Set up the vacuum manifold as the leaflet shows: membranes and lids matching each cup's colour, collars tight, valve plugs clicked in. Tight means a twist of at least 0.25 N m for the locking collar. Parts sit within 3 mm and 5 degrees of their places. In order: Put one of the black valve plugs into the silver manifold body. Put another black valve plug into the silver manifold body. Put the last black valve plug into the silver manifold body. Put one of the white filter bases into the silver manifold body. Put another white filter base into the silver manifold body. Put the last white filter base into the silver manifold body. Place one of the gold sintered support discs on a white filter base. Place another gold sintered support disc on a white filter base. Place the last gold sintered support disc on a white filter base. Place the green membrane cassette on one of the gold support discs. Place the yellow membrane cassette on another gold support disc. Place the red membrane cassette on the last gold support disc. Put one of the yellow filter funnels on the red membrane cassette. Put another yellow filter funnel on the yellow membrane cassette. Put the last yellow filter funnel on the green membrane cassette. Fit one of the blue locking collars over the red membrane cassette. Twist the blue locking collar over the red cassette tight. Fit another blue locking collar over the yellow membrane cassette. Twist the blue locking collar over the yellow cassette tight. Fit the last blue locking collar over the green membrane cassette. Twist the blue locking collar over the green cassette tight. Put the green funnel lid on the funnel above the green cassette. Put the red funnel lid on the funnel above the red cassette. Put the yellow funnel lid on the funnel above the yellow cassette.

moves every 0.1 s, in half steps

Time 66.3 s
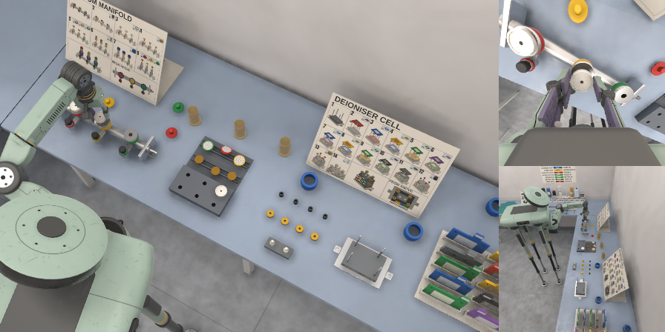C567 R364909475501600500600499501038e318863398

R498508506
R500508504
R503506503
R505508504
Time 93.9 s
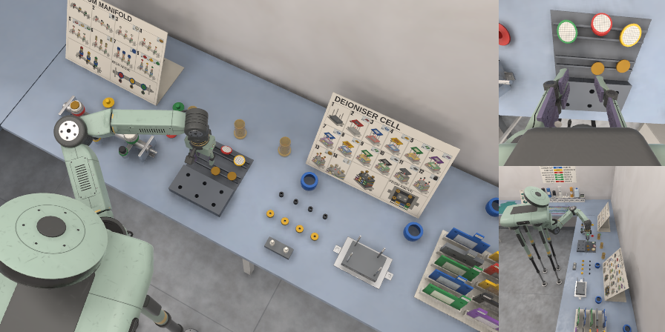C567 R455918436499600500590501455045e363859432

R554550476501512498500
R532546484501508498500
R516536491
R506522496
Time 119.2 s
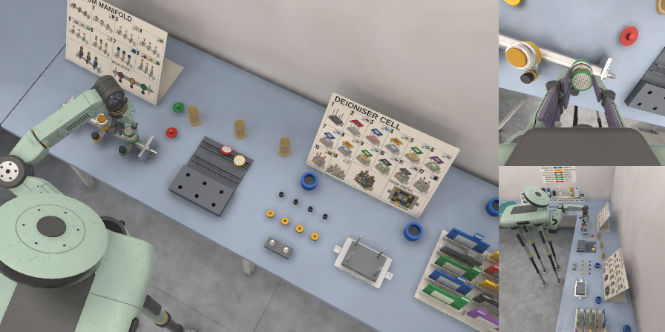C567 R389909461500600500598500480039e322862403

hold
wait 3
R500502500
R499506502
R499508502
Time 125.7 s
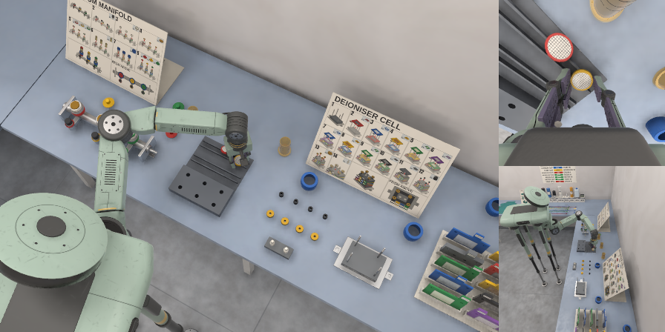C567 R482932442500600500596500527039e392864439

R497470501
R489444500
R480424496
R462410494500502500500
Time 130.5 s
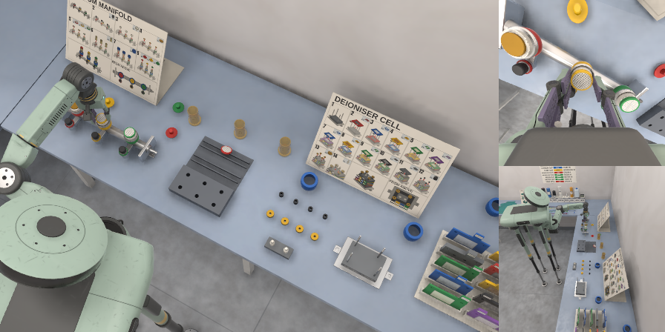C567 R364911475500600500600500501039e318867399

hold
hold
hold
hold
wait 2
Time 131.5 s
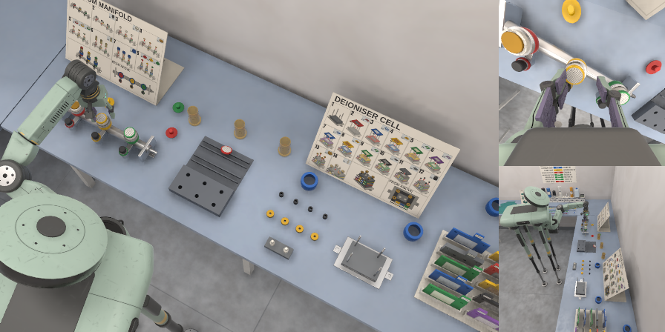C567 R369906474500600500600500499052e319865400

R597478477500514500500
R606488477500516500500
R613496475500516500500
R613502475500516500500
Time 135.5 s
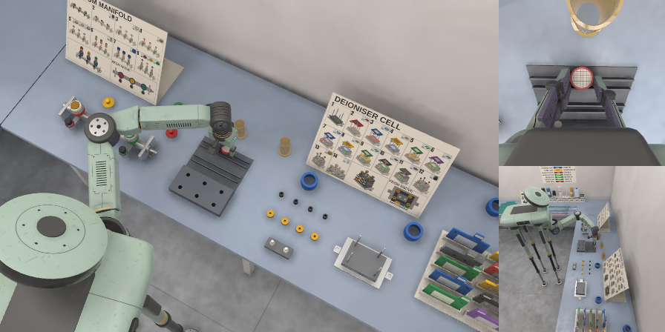C567 R470933452500600501588500452040e380870439

hold
R500500500499500502495
hold
hold
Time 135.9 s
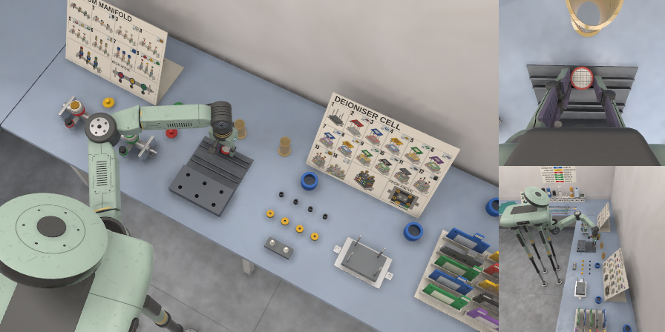C567 R470933452500600500588501452039e381870439

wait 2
R499498497
R498496495
R496492494
R495492492
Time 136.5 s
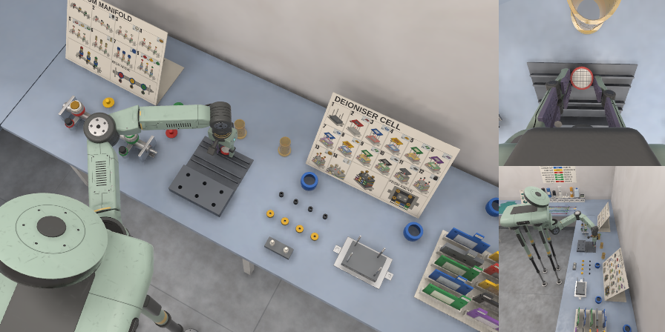C567 R469931451500600500588501452039e380869439

R495494492
R495496492499500497500
R495496492
R496502494
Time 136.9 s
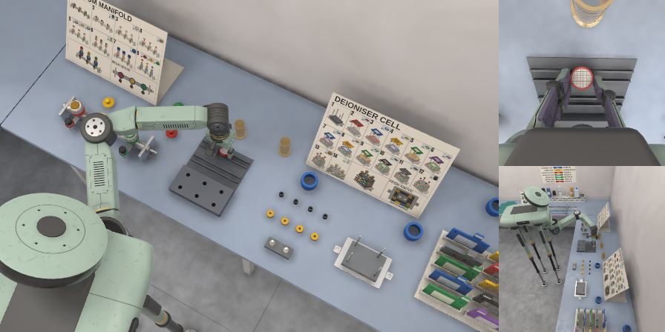C567 R468931449501600500588499452039e378869439

R499508497
R500512500
R500514500
hold
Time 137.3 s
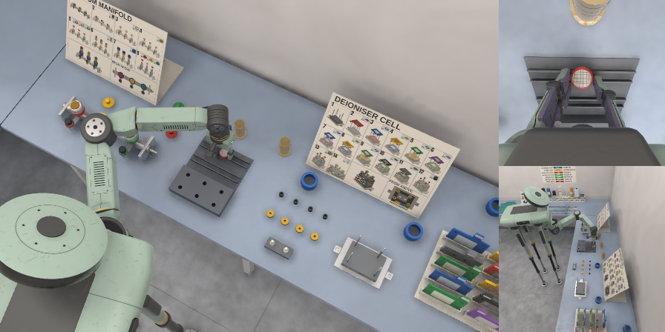C567 R468932449501600500588499452040e378870439

R500506500
hold
hold
hold
R497492501
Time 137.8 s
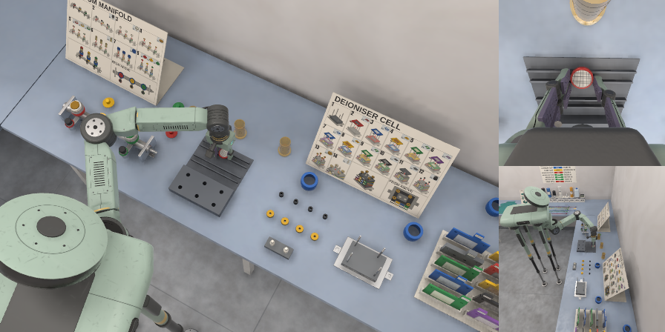C567 R468933449501600500588499452039e378870439

R493478502
R476456508500496500500
R456444515499492502500
R434442521499486502500
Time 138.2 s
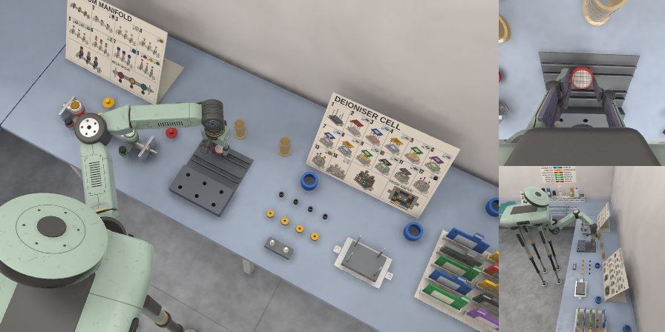C567 R463925450501600500589499455039e373866437

R417448526500484500500
R407458528500482500500
R404464531499482502500
R402468533499480502500
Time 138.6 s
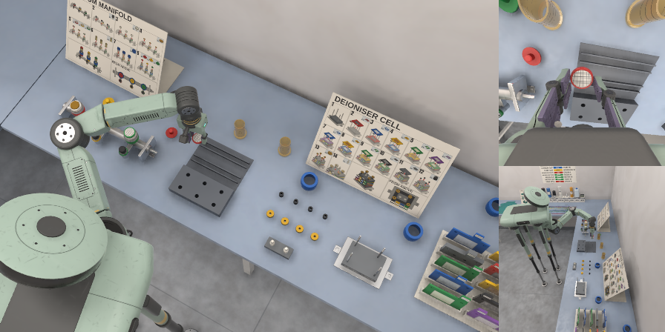C567 R444915456501600500594499466039e357862431

R400472530499480502500
R400476530499480502500
R400478532499480502500
R402480533500482500500
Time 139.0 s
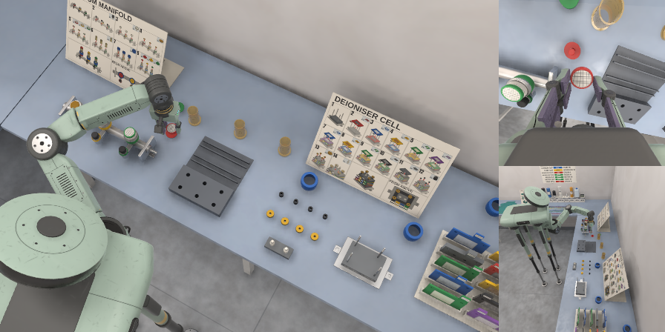C567 R423909462500600500598500481039e343861422

R400482532500480500500
R398484531499480502500
R400486532499480502500
R397488533499480502500
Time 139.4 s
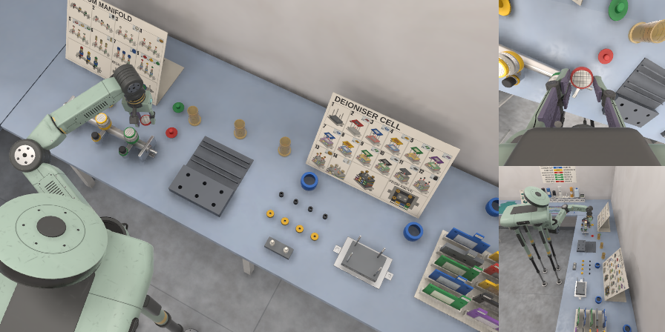C567 R401906469501600500600499495039e332861413

R398490531499480502500
R400492532502480501500
R397492533502480501500
R400494532500480500500
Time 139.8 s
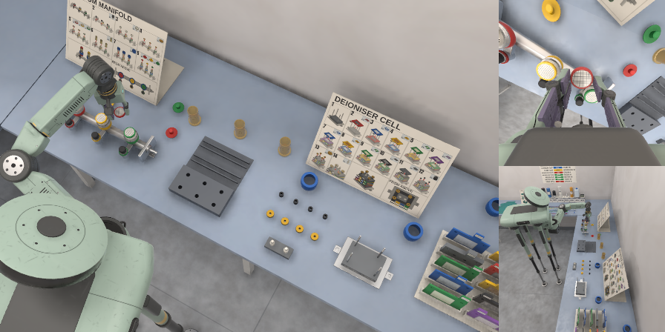C567 R379904476501600500599499510039e324862406

R398498531499480502500e482498476
R400502532499480502500e486496480
R400504532501480503500
R402508531502480501500
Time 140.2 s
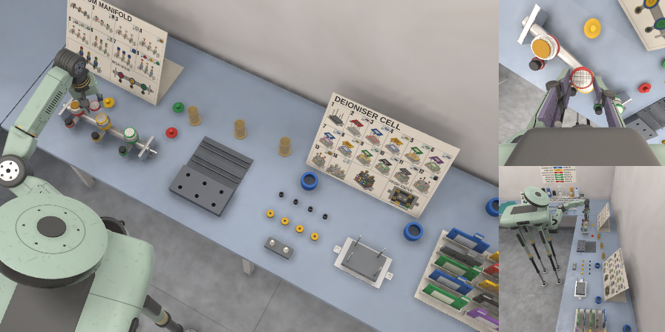C567 R357904483501600499597500525039e321862402

R413512526502484501500
R429518524501486503500
R449520516499490502500
R468520511499494502500
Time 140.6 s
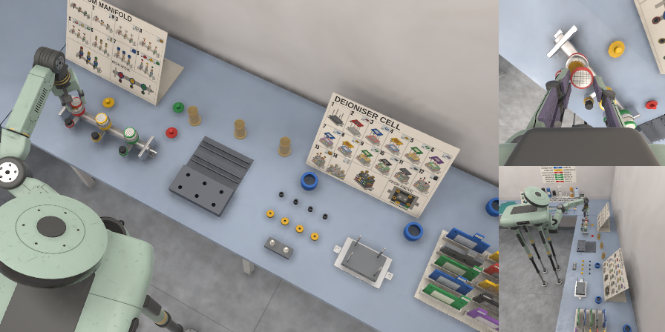C567 R341907487500600499594500535039e320864402

R485516505
R497508501502498501500
hold
R500500500
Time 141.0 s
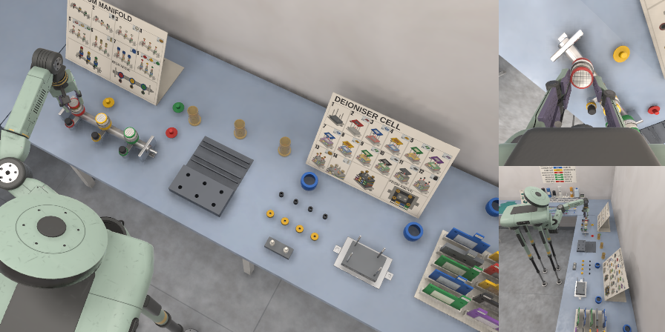C567 R339909488500600500593500537039e320865402

hold
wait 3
R500502500
R500506500
R500508500
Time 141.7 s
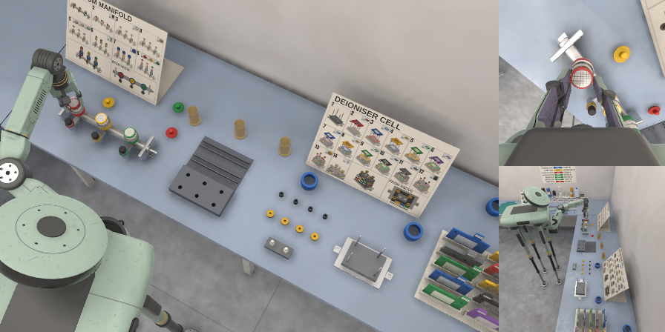C567 R339910488500600500593500537039e320865402

R500510500
R500512500
R500510500
R502506501
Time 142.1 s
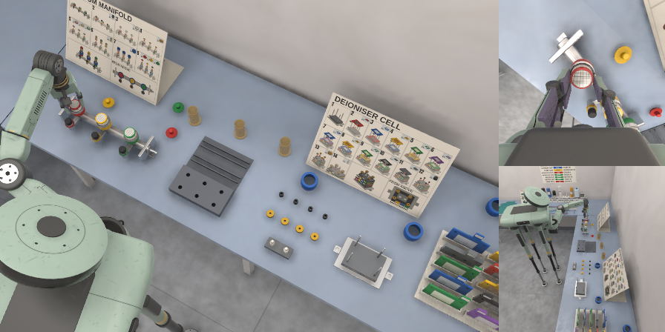C567 R339912488500600500593500537039e319866401

hold
hold
R500502500500500500513
hold
hold
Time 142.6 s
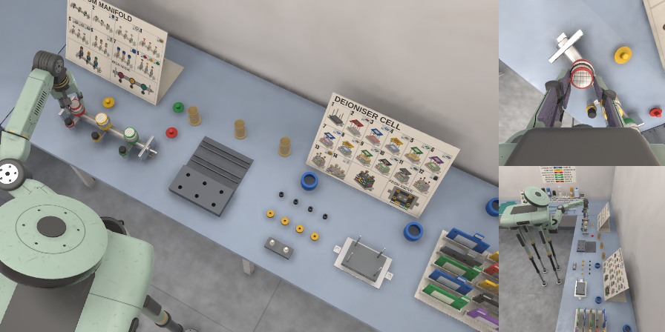C567 R340912488500600500593500537043e319866401

hold
hold
hold
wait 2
R500488500
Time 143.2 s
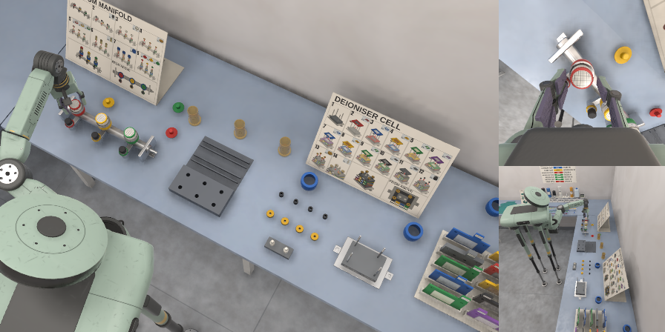C567 R340912488500600500593500537052e319866401

R504472500
R524454499
R548444497
R576448497
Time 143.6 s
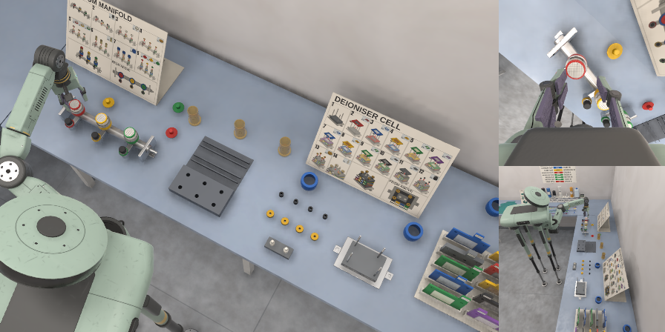C567 R345903488500600500593500537052e322862403

R596462496
R607476496
R607486496
R608494497
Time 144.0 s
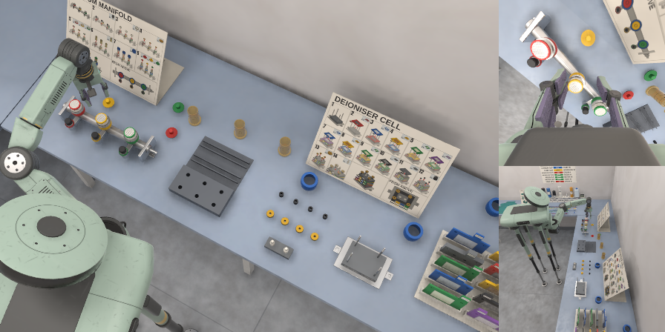C567 R366897487500600500593500537052e328858408

R608498497
R611502496
R609506495
R611510496
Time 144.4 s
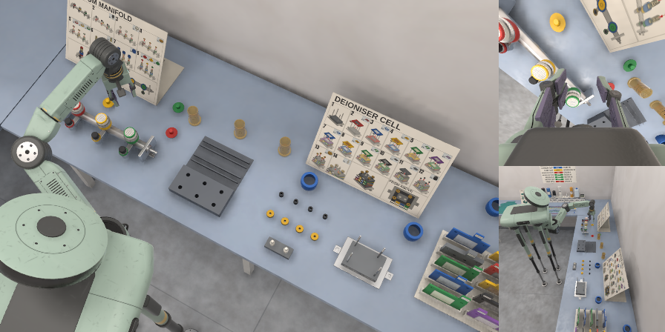C567 R389898486500600500593500537052e337856416

R611514496
R608516497
R607518496
R607522496
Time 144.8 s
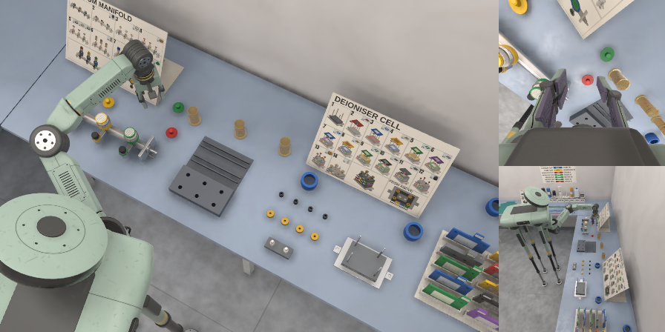C567 R413901486500600500593501537052e349857425

R607528496
R600532496
R588534495
R570534497
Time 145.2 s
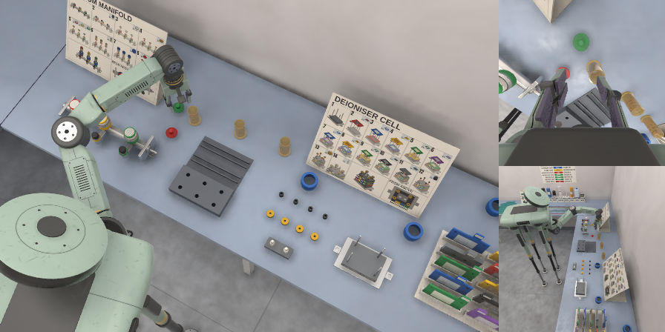C567 R434907485500600499593501537052e362859432

R552534499
R528528500
R513522499
hold
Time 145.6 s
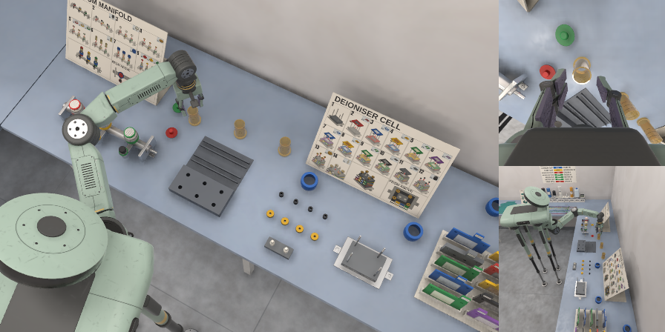C567 R442914485500600500593500537052e367862435

hold
hold
hold
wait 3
R499508502
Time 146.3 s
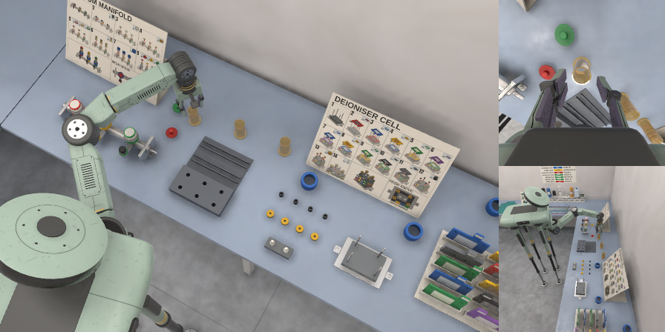C567 R442914485500600500593500537052e367862435

R499516502
R500528500
R498536499
R498538499
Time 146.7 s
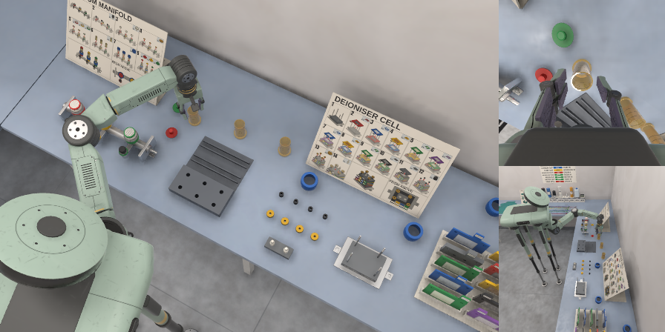C567 R441920485500600500593500537052e366865435

R500532500
R500522500
R500512500
R500504500
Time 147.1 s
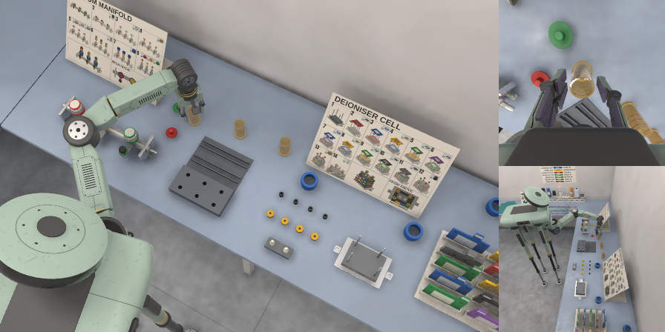C567 R441924485500600500593500537052e366867435

hold
R500500500500500500479
hold
hold
hold
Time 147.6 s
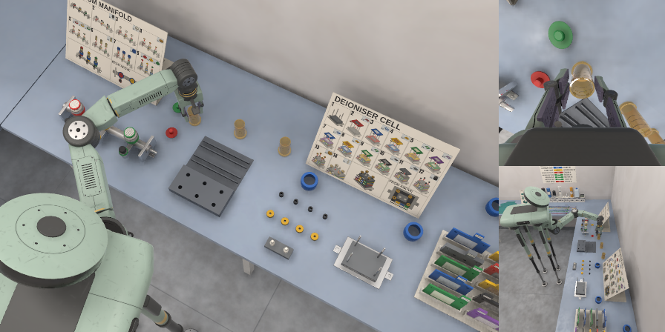C567 R441925485500600500593500537040e366867435

hold
hold
hold
hold
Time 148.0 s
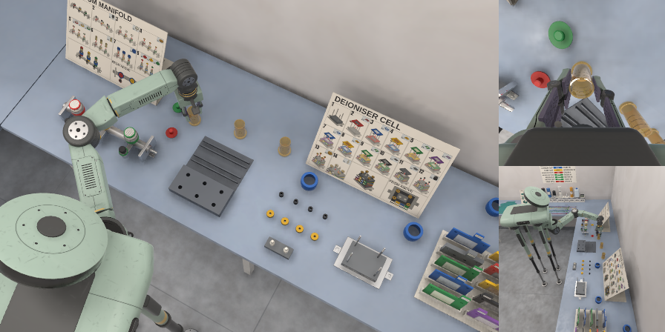C567 R441925485500600500593500537036e366867435

R500488500
R496472500
R476450501
R454436503
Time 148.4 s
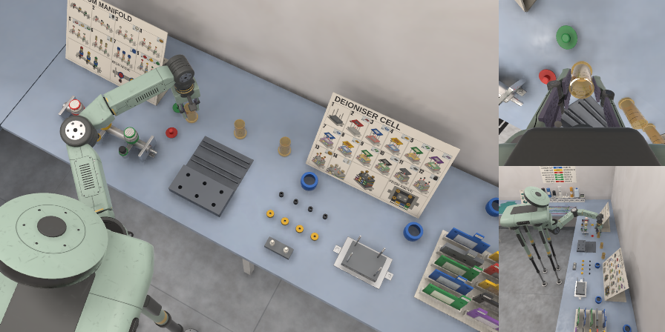C567 R438917485500600500593500537036e365865434

R430434503
R415440503
R406448504
R400456504
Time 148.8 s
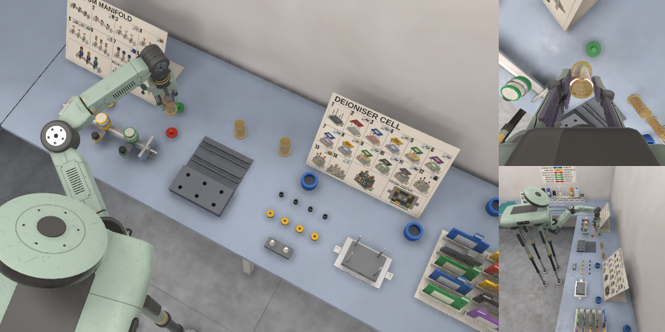C567 R420905486500600500593500537036e354859428

R395462504
R395466506e445482459
R393470506
R393474506
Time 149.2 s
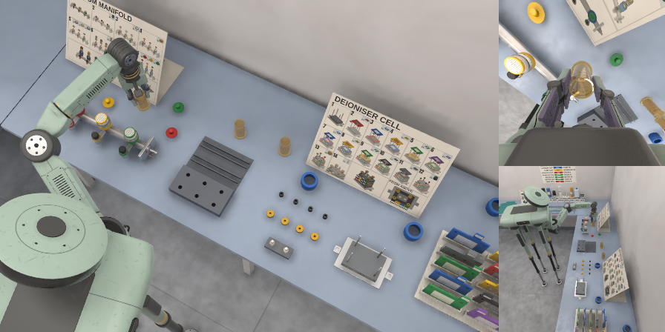C567 R397898487501600500593500537036e342856420

R393476506
R391478505
R390482507
R391486505
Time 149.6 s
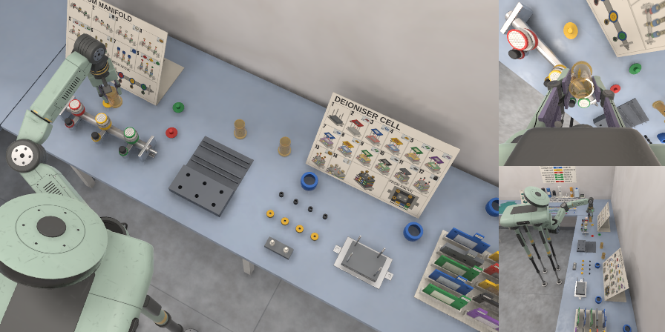C567 R373893488500600500593500537036e333855412

R388490506
R393494506
R397498505
R404504504
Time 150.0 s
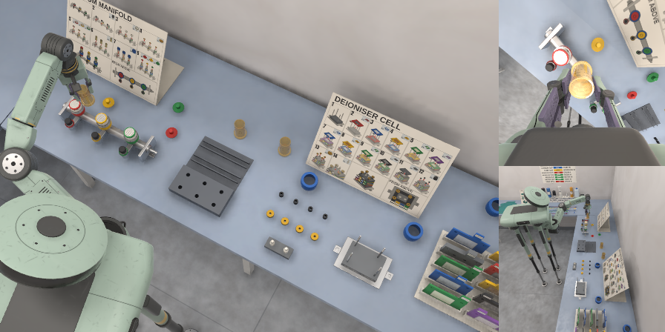C567 R351892489501600500593500537036e327856406

R421512504
R438518504
R463520503
R482516502
